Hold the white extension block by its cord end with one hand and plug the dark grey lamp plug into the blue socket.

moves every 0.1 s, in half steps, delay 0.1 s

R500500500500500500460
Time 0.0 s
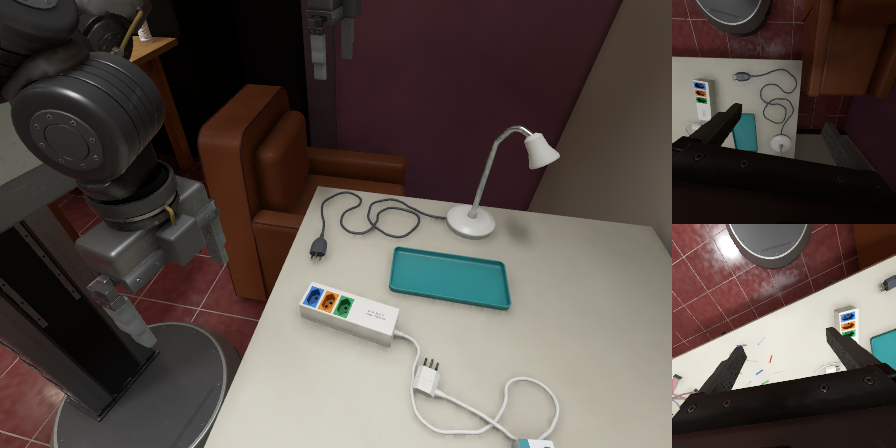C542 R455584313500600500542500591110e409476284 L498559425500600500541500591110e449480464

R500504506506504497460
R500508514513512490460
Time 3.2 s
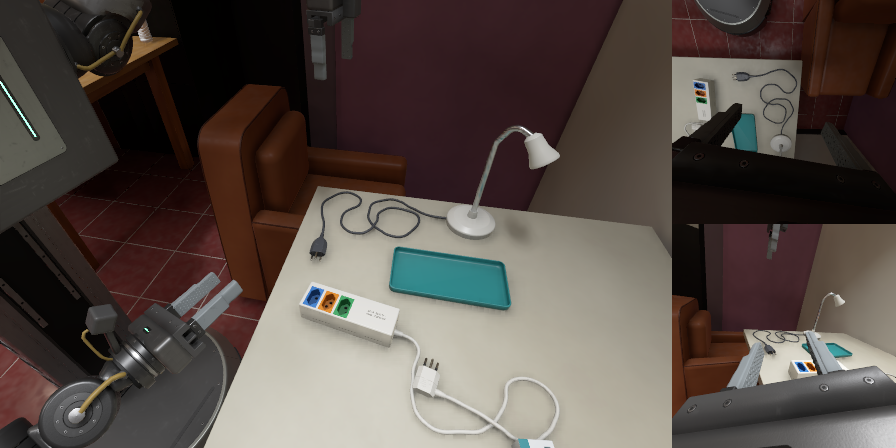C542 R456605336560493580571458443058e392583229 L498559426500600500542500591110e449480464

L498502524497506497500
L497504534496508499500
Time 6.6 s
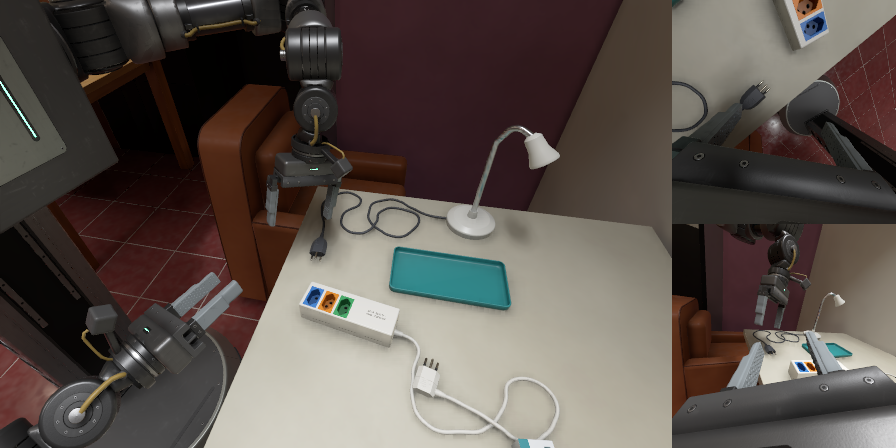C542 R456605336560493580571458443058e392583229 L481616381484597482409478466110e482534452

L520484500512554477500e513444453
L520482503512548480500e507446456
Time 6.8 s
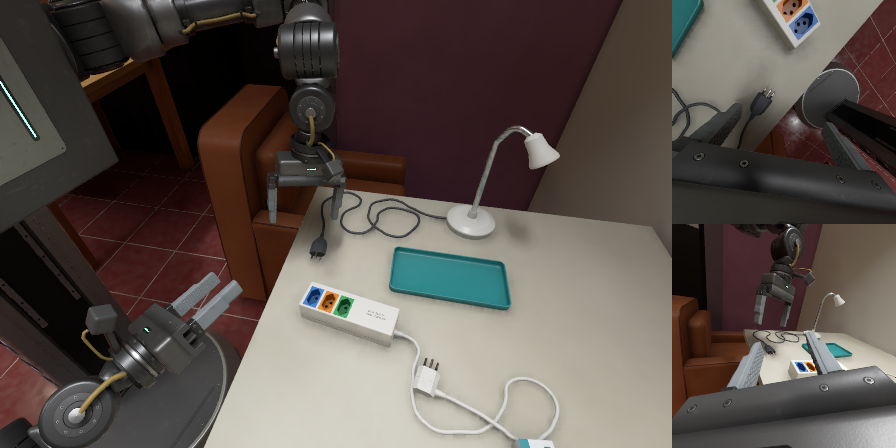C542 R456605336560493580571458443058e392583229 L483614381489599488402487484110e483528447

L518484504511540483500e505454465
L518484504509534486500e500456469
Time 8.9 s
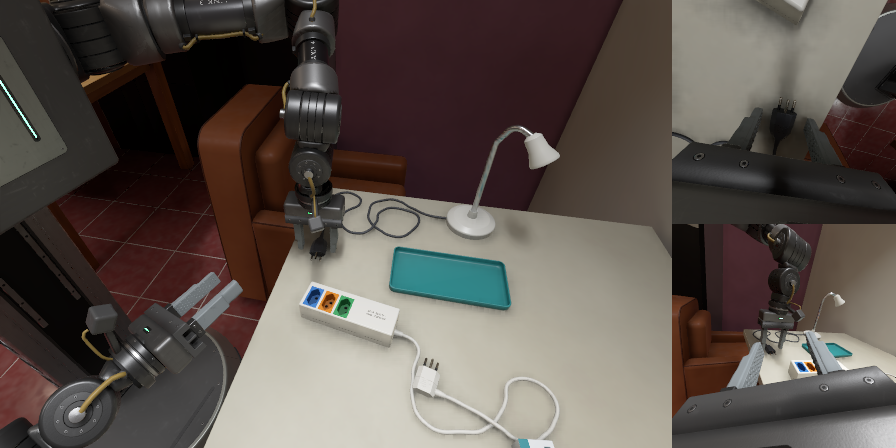C542 R456605336560493580571458443058e392584228 L487640383500600500401500515058e488538434

L500512500
L500506500
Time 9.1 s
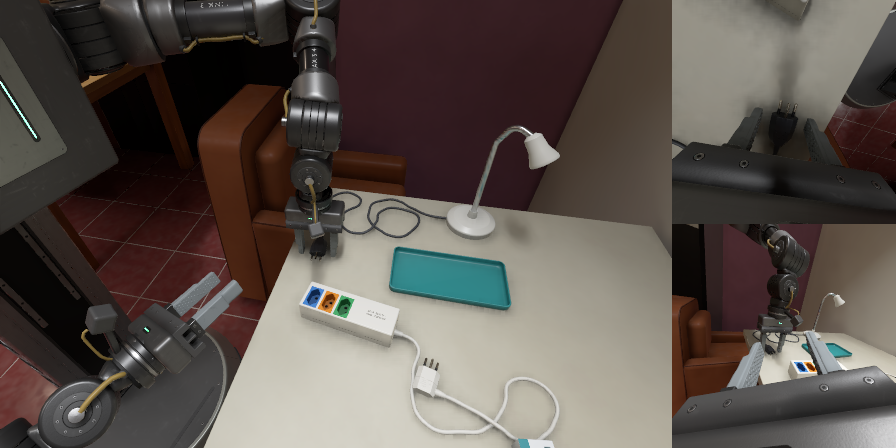C542 R456605336560493580571458443058e392583229 L487642383500600500401500515058e488538434

L500500500
L500500500501500499460
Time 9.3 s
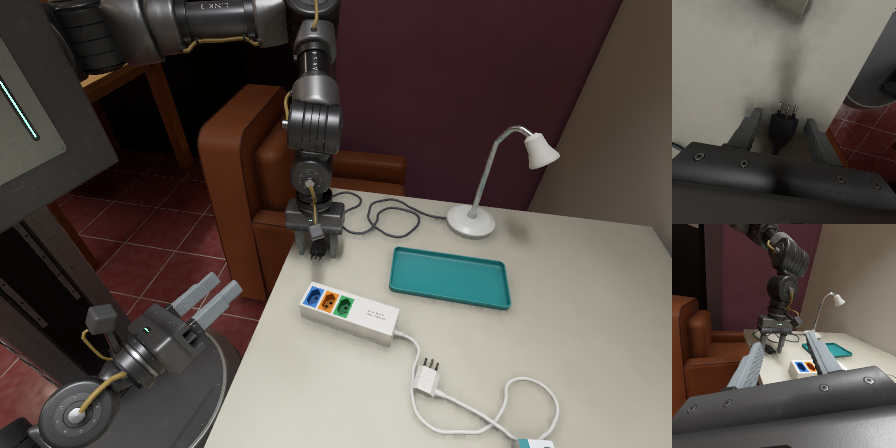C542 R456605336560493580571458443058e392583229 L487643383500600500401500515058e488539434

L500498500501500499460
L500498500500500500460
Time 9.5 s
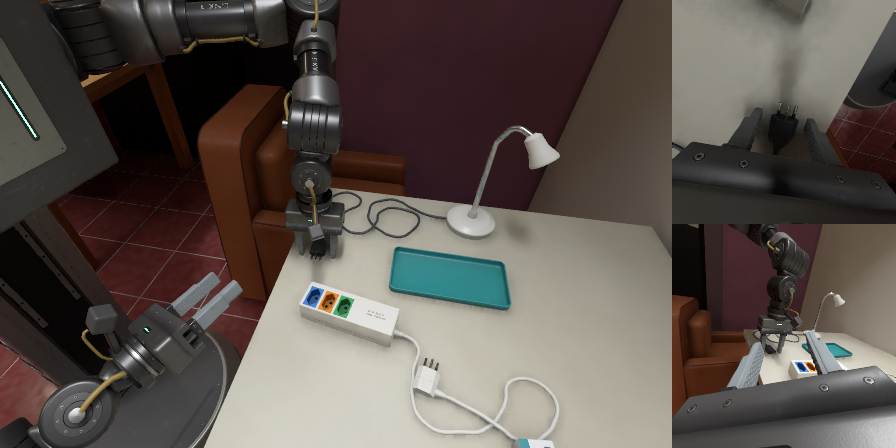C542 R456605336560493580571458443058e392583229 L487643383500600500401500515058e488539434

hold
L500500500500500500460
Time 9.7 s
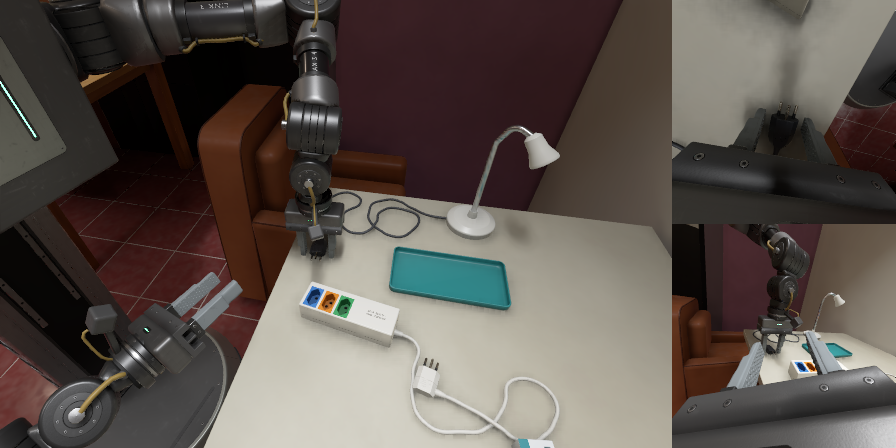C542 R456605336560493580571458443058e392583229 L487642383500600500401500515036e488539434

L500500500500500500490
L499500499500500500490
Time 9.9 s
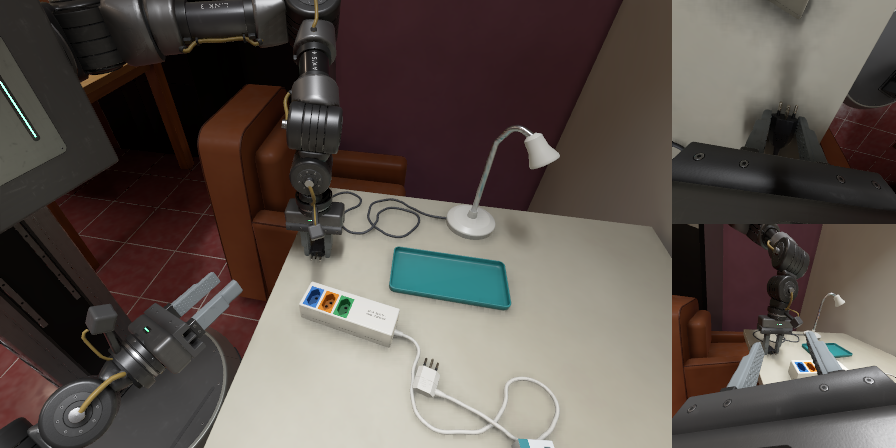C542 R456605336560493580571458443058e392583229 L487642383500600500401500515034e488539434

L499500499500500500490
hold
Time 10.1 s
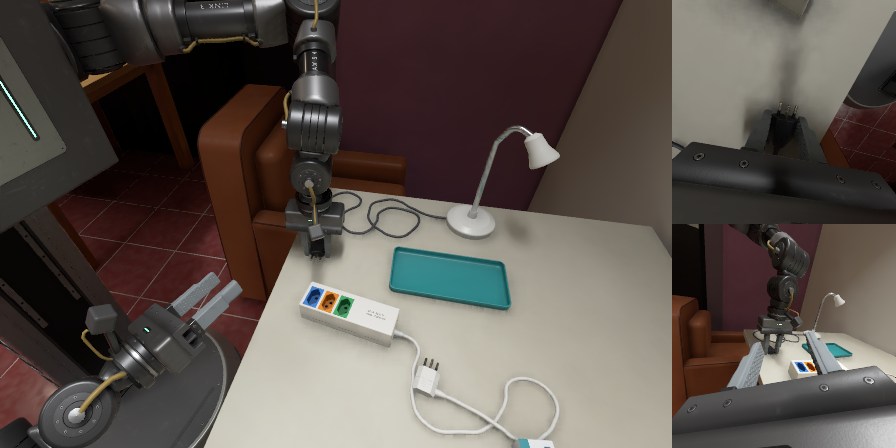C542 R456605336560493580571458443058e392583229 L487642383500600500401500515034e488539434

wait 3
L500482500500498500500
L499464499497496500500
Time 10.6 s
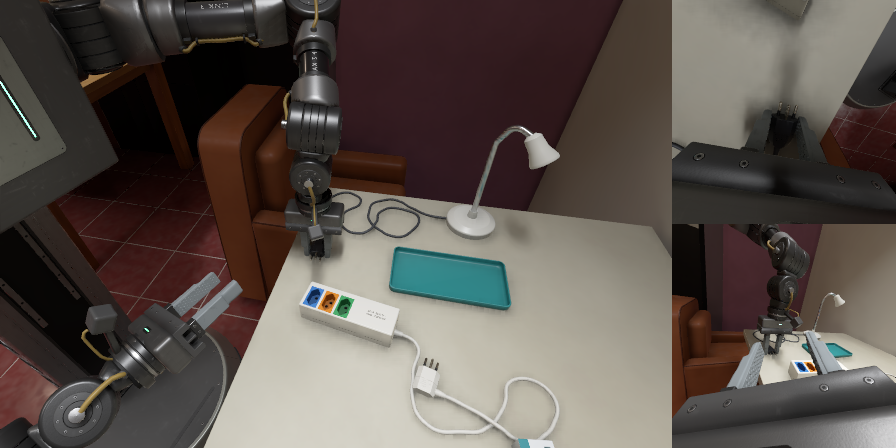C542 R456605336560493580571458443058e392583229 L487642383500600500401500515034e488538434

L499464496493484504500
L496474496489470506500
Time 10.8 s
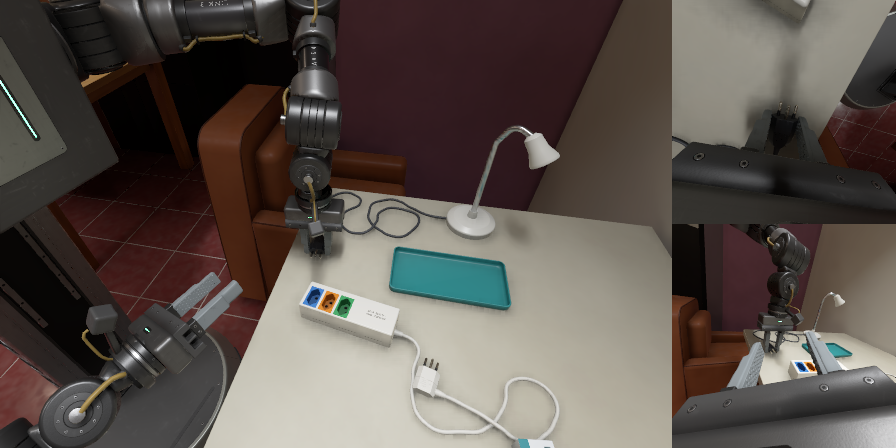C542 R456605336560493580571458443058e392583229 L487638383500600499401500513034e487536436

L497480494487464507500
L499482493486464508500
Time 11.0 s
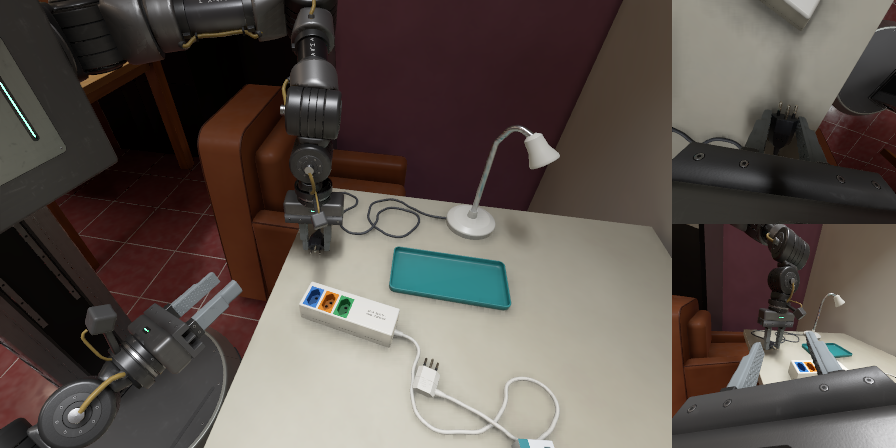C542 R456605336560493580571458443058e392583229 L486636382498600494400498501034e486536440

L497482491486464511500
L494482491487464513500
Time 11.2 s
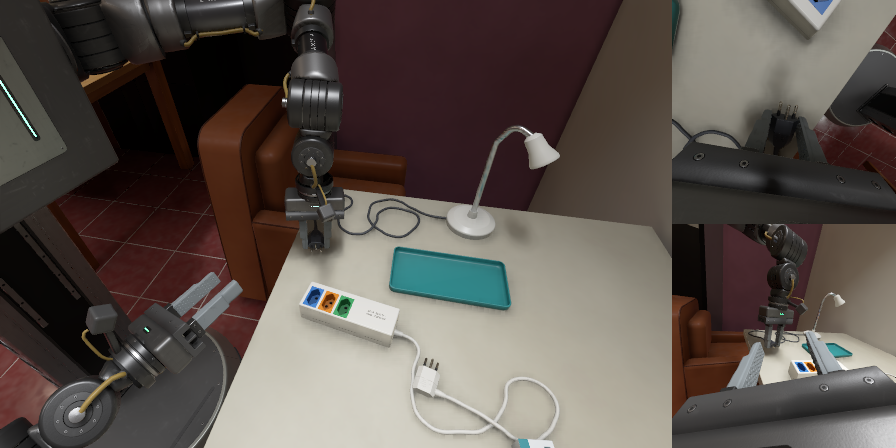C542 R456605336560493580571458443058e392583229 L486634381496599489401494488034e485536444

L496482490487464513500
L496484490489462514500
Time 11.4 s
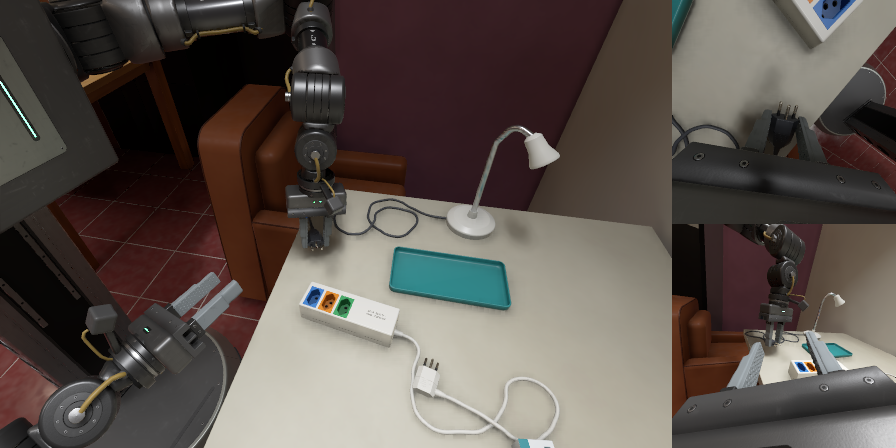C542 R456605336560493580571458443058e392583229 L486632381493598484403489476034e484537447

L496484493489464514500e488498528
L496484490489464514500
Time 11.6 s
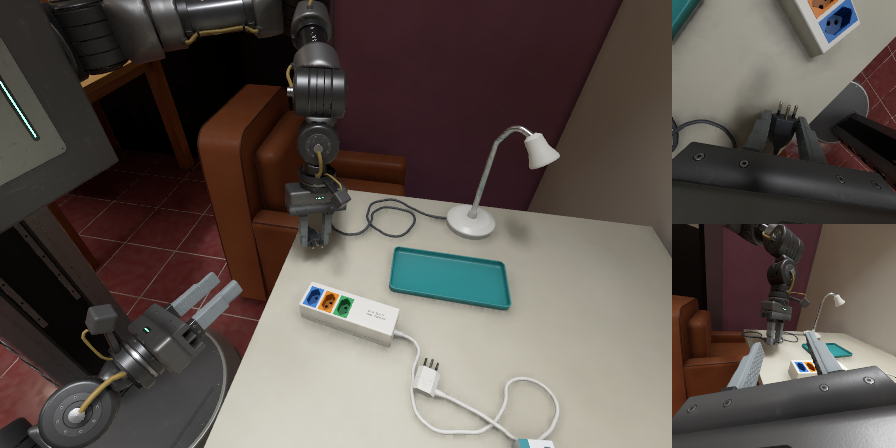C542 R456605336560493580571458443058e392583229 L486631380491597479408483464034e483537450

L496482490490464515500
L496482490490464515500
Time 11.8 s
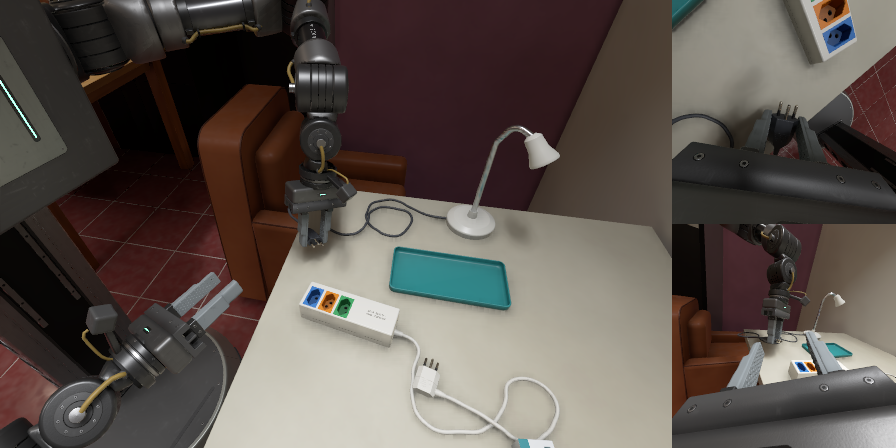C542 R456605336560493580571458443058e392583229 L485629379489596474414477453034e482537453

L496484490490466518500
L494484489490466518500
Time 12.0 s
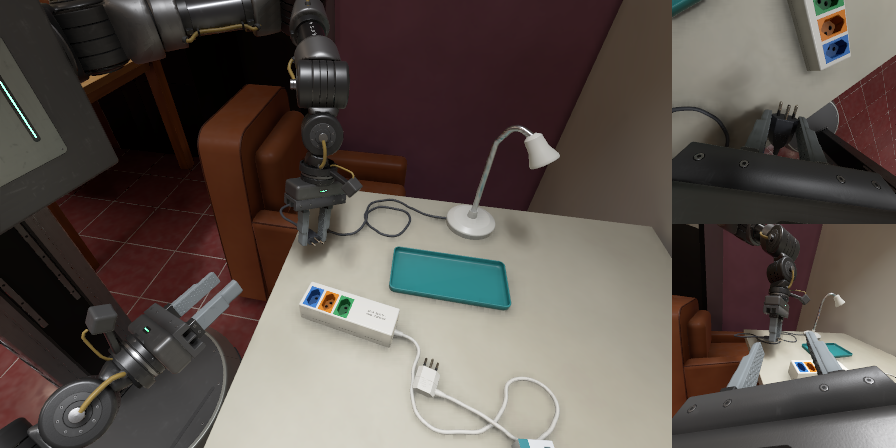C542 R456605336560493580571458443058e392583229 L485627378487594469422471444034e481538455

L494484489491466520500
L494484489491466520500
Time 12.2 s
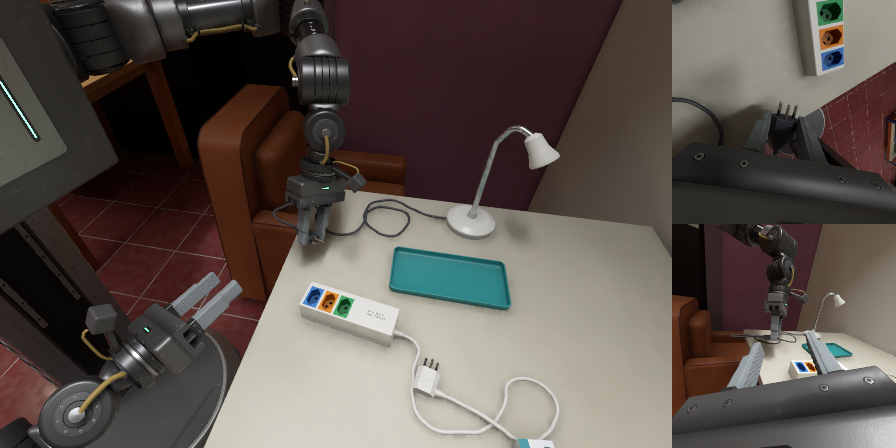C542 R456605336560493580571458443058e392583229 L484626377485592464432464436034e480539458

L496484487490466521500
L496484487491468523500
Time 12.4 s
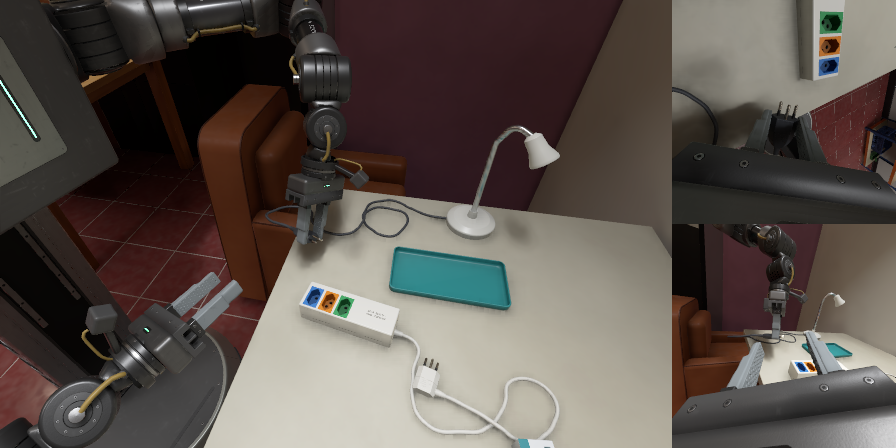C542 R456605336560493580571458443058e392583229 L484624375483590459443457430034e479540460

L493484487493468524500
L493484487493468524500
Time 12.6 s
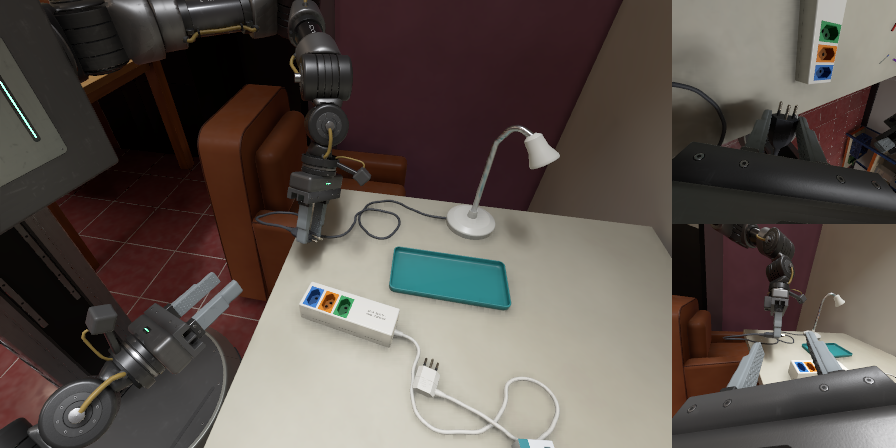C542 R456605336560493580571458443058e392583229 L483622374481587455455451425034e478541461

L494484486493470524500
L494484486491470525500
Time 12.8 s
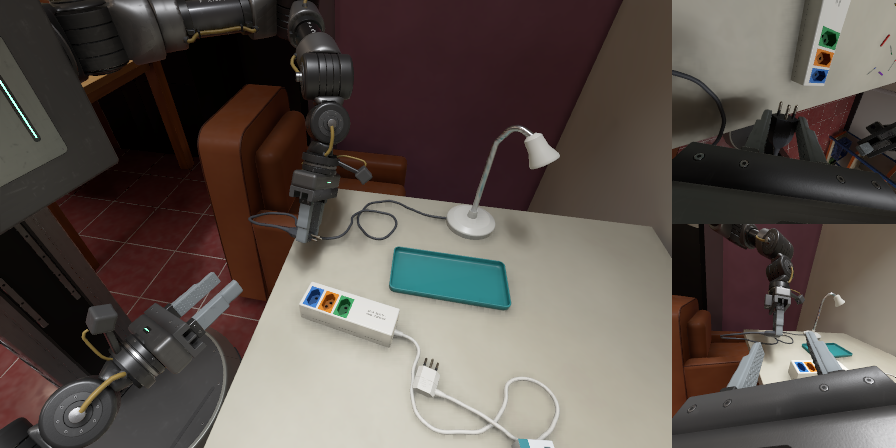C542 R456605336560493580571458443058e392583229 L483621373479585451465447423034e477541462

L494484486493470527500
L493484484494470528500e496504510
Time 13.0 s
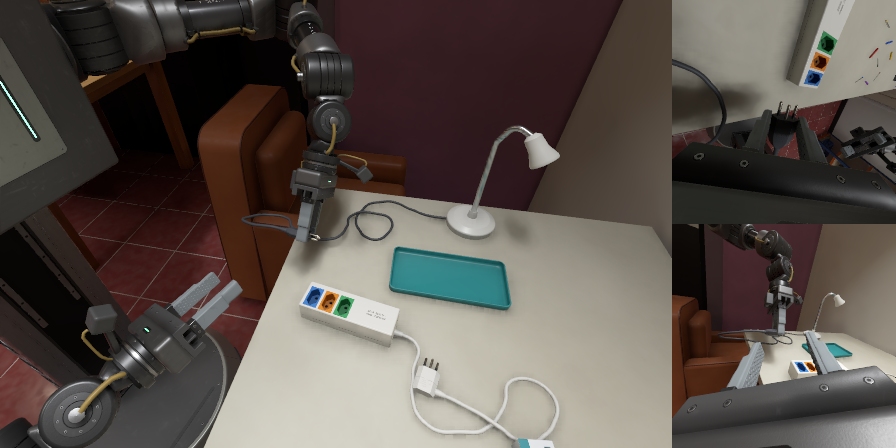C542 R456605336560493580571458443058e392583229 L482619371477581446481441421034e476543465

L493484484494472528500
L493484484494472528500
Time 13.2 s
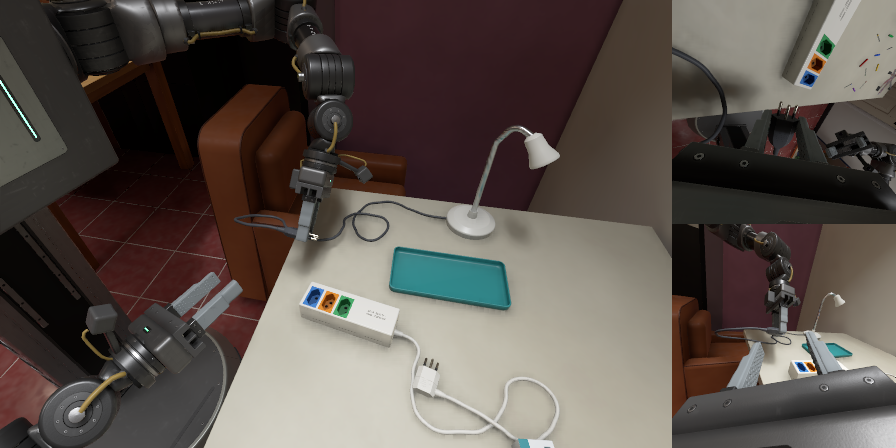C542 R456605336560493580571458443058e392583229 L481618369475577442496439421034e475543465

L493486484494472528500
L493484484495474530500
